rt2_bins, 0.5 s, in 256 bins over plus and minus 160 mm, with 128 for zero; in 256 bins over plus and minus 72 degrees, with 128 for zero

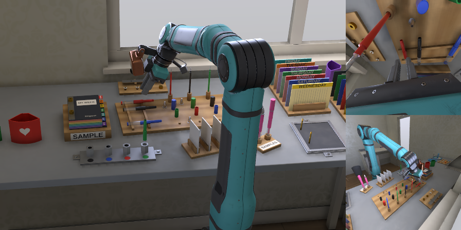R 522 346 77, -2 44 -90, -91 -39 -17, 17. Camera -1189 -23 1047, 84 13 -52, 17 -98 3

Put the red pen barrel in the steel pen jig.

0 128 127 124 128 128 128 215
